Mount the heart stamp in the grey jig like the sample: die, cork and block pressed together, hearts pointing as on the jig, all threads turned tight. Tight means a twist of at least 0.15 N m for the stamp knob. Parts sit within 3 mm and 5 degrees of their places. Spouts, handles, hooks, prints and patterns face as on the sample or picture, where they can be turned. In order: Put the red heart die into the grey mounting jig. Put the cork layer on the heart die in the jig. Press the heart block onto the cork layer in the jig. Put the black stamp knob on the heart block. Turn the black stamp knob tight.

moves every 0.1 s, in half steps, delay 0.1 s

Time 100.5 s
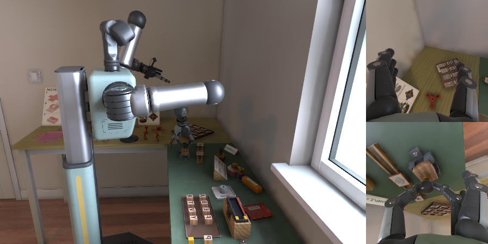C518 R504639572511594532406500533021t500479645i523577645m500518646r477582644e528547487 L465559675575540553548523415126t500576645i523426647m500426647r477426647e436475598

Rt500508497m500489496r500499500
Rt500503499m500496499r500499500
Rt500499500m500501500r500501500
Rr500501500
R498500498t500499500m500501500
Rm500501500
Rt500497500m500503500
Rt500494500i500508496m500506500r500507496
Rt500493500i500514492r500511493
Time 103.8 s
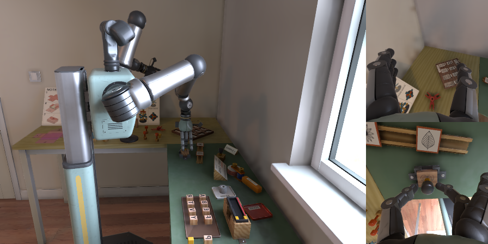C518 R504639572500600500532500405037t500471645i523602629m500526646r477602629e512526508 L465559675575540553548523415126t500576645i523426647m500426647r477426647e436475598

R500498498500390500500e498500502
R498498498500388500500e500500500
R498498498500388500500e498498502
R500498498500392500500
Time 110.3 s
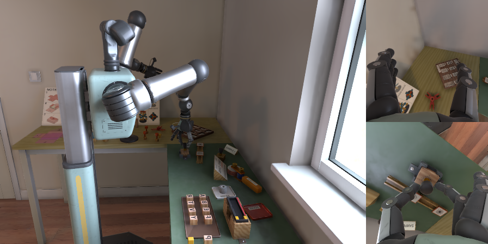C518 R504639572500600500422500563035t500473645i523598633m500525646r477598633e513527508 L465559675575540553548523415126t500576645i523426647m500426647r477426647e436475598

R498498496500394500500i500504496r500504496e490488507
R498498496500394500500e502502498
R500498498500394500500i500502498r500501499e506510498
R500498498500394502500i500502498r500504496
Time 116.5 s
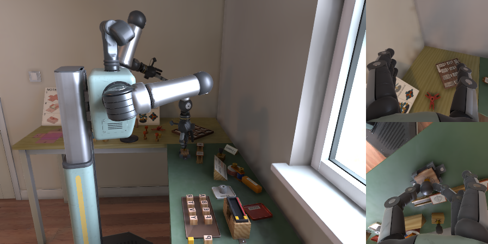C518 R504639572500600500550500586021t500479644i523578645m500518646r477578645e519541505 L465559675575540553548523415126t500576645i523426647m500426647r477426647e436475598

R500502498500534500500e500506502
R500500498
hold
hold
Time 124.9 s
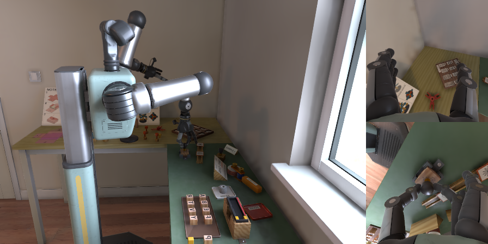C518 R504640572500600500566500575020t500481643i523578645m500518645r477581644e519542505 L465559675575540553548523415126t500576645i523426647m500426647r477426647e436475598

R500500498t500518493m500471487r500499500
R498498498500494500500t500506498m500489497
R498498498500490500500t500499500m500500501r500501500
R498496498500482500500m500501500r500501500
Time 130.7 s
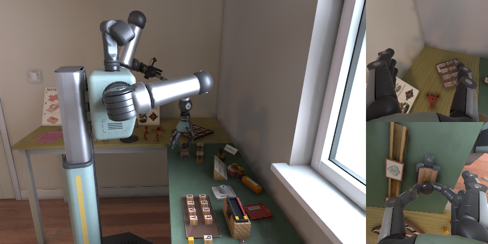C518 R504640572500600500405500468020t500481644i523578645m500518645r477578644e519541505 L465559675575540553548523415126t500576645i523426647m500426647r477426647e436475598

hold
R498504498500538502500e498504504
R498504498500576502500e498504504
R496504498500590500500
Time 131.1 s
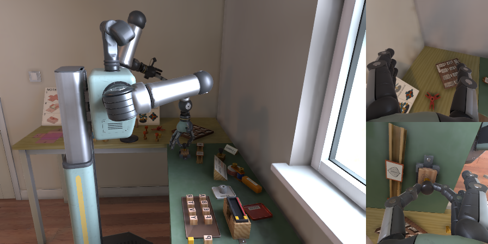C518 R504640572500600500401500487020t500481644i523578645m500518645r477578644e519541505 L465559675575540553548523415126t500576645i523426647m500426647r477426647e436475598

R496504498500586500500e496502506
R498504498500554500500
hold
hold
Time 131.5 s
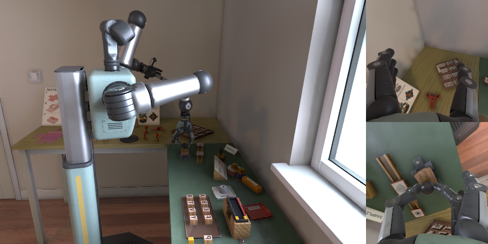C518 R504640572501600500407501536020t500481644i523578645m500518645r477578644e519540505 L465559675575540553548523415126t500576645i523426647m500426647r477426647e436475599

R496504498500500502500
R496504498500506502500
R498504498500534500500
R498504498500564500500e500500500
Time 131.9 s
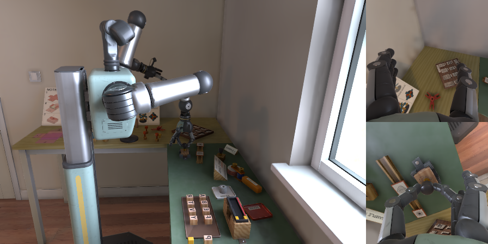C518 R504640572500600500409500541020t500481644i523578645m500518645r477578644e519542505 L465559675575540553548523415126t500576645i523426647m500426647r477426647e436475599

R498504498500578500500e498496502
R498504498500574500500
R498504498500546500500
hold
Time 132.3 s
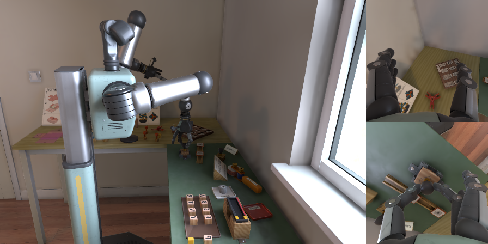C518 R504640572500600500442500581020t500481644i523578645m500518645r477578644e519542505 L465559675575540553548523415126t500576645i523426647m500426647r477426647e436475599

hold
R498504498500500500500
hold
R498504498500504500500e498498502
R498504498500532500500e498490500
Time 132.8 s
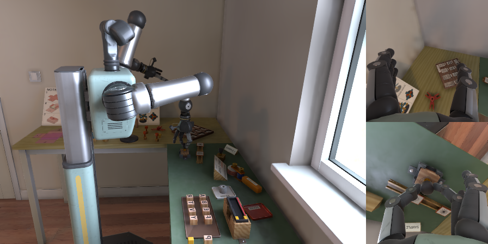C518 R504640572500600500445500584020t500481644i523578645m500518645r477578644e519542505 L465559675575540553548523415126t500576645i523426647m500426647r477426647e436475599

R498504498500564500500e500500500
R498504498500580500500e498496502
R500504498500574500500
R500504498500546500500e498504504
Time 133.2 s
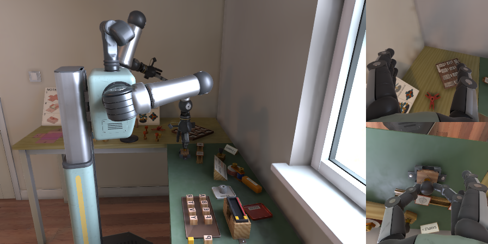C518 R504640572500600500488500599020t500481644i523578645m500518645r477578644e519541505 L465559675575540553548523415126t500576645i523426647m500426647r477426647e436475598

hold
hold
R498504498500500500500
hold
hold
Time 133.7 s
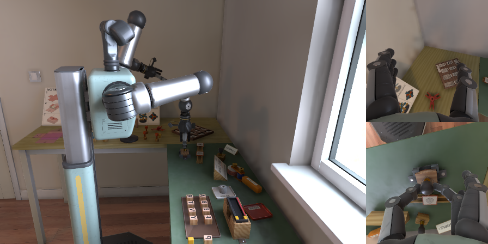C518 R504640572500600500502500600020t500481644i523578645m500518645r477578644e519541505 L465559675575540553548523415126t500576645i523426647m500426647r477426647e436475599

R500504498500534502500e500502500
R500504496500568500500e498500502
R500504496500580500500
R500504496500576500500
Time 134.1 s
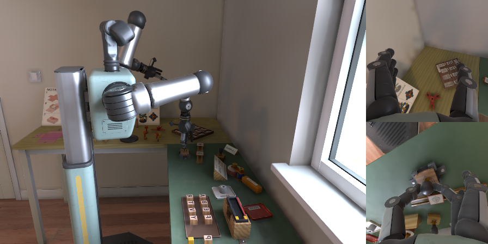C518 R504640572500600501541499591020t500481644i523578645m500518645r477578644e519541504 L465559675575540553548523415126t500576645i523426647m500426647r477426647e436475598

R500504496500548500500
hold
hold
hold
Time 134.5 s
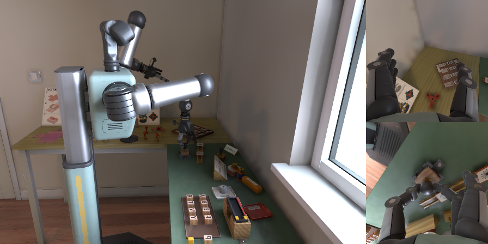C518 R504640571500600501559499581020t500481644i523578645m500518645r477578644e520543504 L465559675575540553548523415126t500576645i523426647m500426647r477426647e436475598

R500504496498538502500e500508502
R500504496498570502500
R500504496500552500500
R498504496500518500500
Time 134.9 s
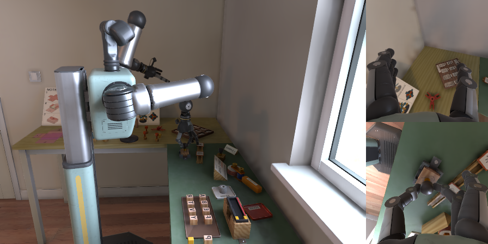C518 R504640571500600501582500557020t500480644i523578645m500518645r477578644e520545504 L465559675575540553548523415126t500576645i523426647m500426647r477426647e436475598

hold
hold
R498502498500498500500t500513495m500480492e498494502
R498500498500494500500t500501500m500499500e494486506
R498498498500490500500t500499500m500501500e492482508
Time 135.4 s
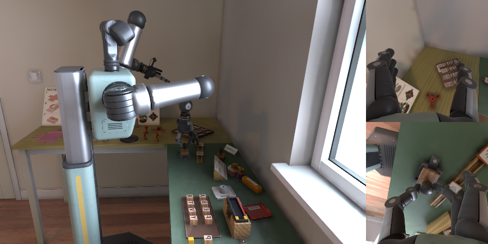C518 R504640571500600501582499557021t500480644i523578645m500518645r477578644e520544504 L465559675575540553548523415126t500576645i523426647m500426647r477426647e436475598

R498496500500484500500e491480511
R498496500500464502500t500500499
R498498500500442502500t500499500i500502499m500501500r500502499
R500498498500424500500t500496500i500503499m500504500r500503499
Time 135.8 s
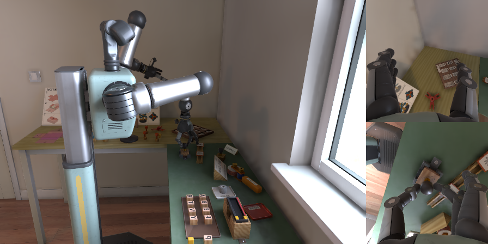C518 R504640572500600500569500572025t500478644i523578645m500520646r477578644e519540505 L465559675575540553548523415126t500576645i523426647m500426647r477426647e436475598

R500498496500414500500t500495500m500504500
R500498496500410500500t500496500i500502499m500503500
R498498498500410500500t500498500i500505497r500505497
R498498498500422500500i500512493m500501500r500512493
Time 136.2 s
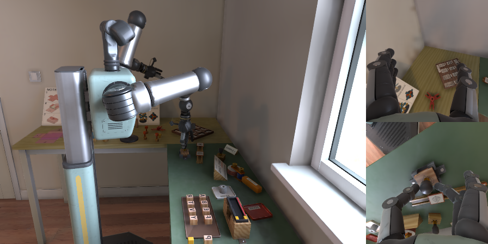C518 R504640572500600500512500599033t500474644i523581644m500524646r477581643e517535506 L465559675575540553548523415126t500576645i523426647m500426647r477426647e436475598

R498498498500440500500t500499500i500514492r500513492
R498498498500468500500i500513491m500501501r500512493
R500498498500490500500i500510492m500501501r500509494
Ri500508493r500508494
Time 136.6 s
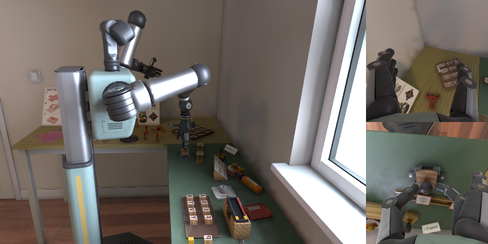C518 R504639572500600500475500597034t500473644i523595635m500525646r477596635e516533507 L465559675575540553548523415126t500576645i523426647m500426647r477426647e436475598

hold
Rt500501500m500498500
R498500496502502500500t500504501m500495500r500502498
R498500496502504500500t500508501m500491500
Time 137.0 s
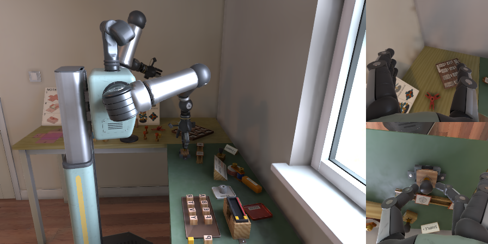C518 R504640572500600500475500597034t500473645i523602630m500525647r477602630e516534506 L465559675575540553548523415126t500576645i523426647m500426647r477426647e436475598

R498500496500506500500t500510500m500495500
R498502496500510500500t500505500m500495500
R498502498500518500500t500505498m500492497
R498500498500526500500t500514494i500496503m500476490r500499500
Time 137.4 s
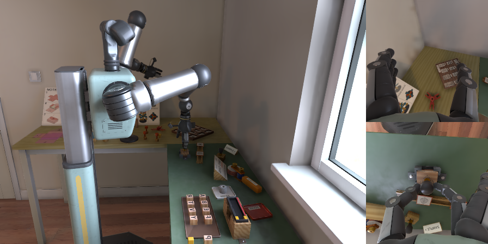C518 R504640571500600500482500598024t500479645i523602629m500520647r477600631e517535506 L465559675575540553548523415126t500576645i523426647m500426647r477426647e436475598

R498502498500532500500t500523489i500494505m500464480r500496503e500506502
R500500498500532500500t500526487i500494505m500461477r500494505
R498500498500532500500i500494505r500495504
R498500498500532500500i500493505m500462478r500496502
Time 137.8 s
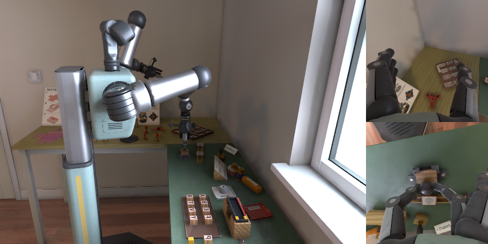C518 R504640572500600500505500600020t500480644i523597634m500518646r477593637e517536506 L465559675575540553548523415126t500576645i523426647m500426647r477426647e436475598

R498500498500530500500i500493504r500497502
R500500498500528500500i500493504r500498502
R498500498500518500500i500493504r500494503
Ri500494504r500497502
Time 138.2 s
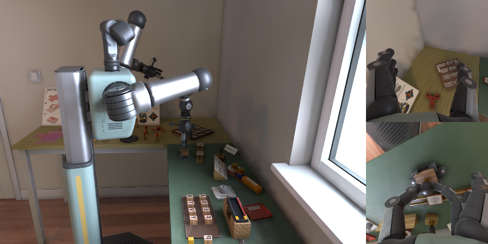C518 R504640572499600500526500597020t500480644i523588639m500518646r477591639e518538505 L465559675575540553548523415126t500576645i523426647m500426647r477426647e436475598

Ri500494503r500499500
Ri500494503
R498500496500506500500i500494503
R500500496500534500500
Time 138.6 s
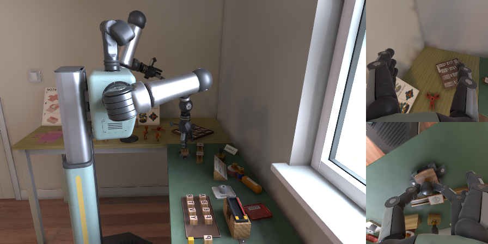C518 R504640572500600500528500596020t500480644i523581643m500518646r477584643e518538505 L465559675575540553548523415126t500576645i523426647m500426647r477426647e436475598

R500502496500564500500
R500500496500578500500e502520502
R500500496500576500500
R500500498500548498500
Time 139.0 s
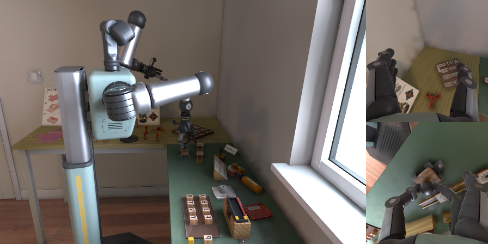C518 R504640571500600500568500574020t500480644i523578645m500518646r477583643e520542504 L465559675575540553548523415126t500576645i523426647m500426647r477426647e436475598

hold
hold
hold
R498500496500500500500t500513495m500479492r500503498
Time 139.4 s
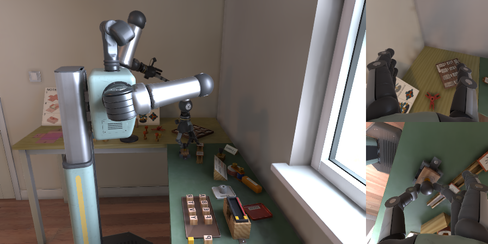C518 R504640571500600500577499564020t500480644i523578645m500518646r477583643e520543504 L465559675575540553548523415126t500576645i523426647m500426647r477426647e436475598

R498500496500498500500t500501500m500499500r500501500
Rt500499500m500500501
R498498496m500501500
R498498496500498502500t500499500
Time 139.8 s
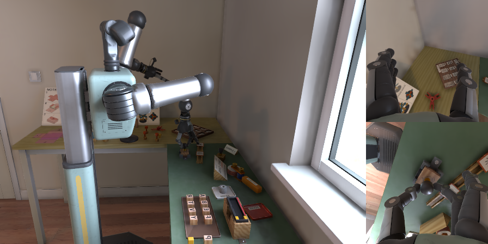C518 R504640571500600500576499565024t500478645i523578645m500521647r477584643e520543504 L465559675575540553548523415126t500576645i523426647m500426647r477426647e436475598

R500498498500492502500i500502499m500500499
R500498498500468500500t500496500i500505498m500503500r500503498
R498498498500442498500t500495500m500503500
R498498498500426500500r500502499
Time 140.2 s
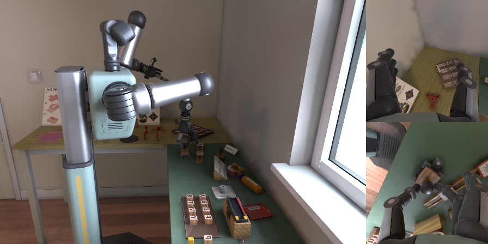C518 R504640571500600500559500581029t500476645i523582643m500523646r477585642e519541504 L465559675575540553548523415126t500576645i523426647m500426647r477426647e436475598

R500498498500426500500t500498500i500510494r500509494e490478509
R500498498500452500500i500513492m500501500r500510493
Ri500513491r500507495
R498500496500498500500i500512491m500501500r500505496
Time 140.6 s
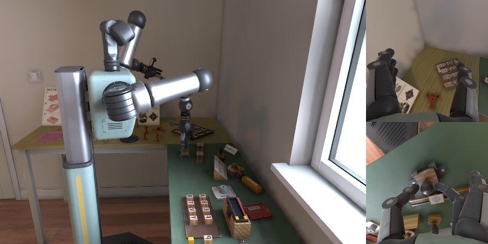C518 R504640571500600500526500596033t500474645i523593636m500524646r477594637e518538505 L465559675575540553548523415126t500576645i523426647m500426647r477426647e436475598

Rr500504497
Ri500506495r500504497
Rr500504497
R500498498t500503500m500497500r500506494
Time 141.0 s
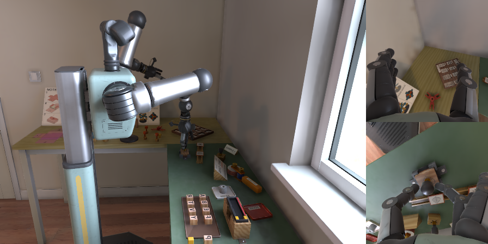C518 R504640571500600500526500596033t500474645i523602630m500525646r477598634e518538505 L465559675575540553548523415126t500576645i523426647m500426647r477426647e436475598

R500498500t500507500m500493500
Rt500510500m500490500
Rt500503499i500500501m500496499r500503497
R498498498t500505498i500496504m500492497r500501499
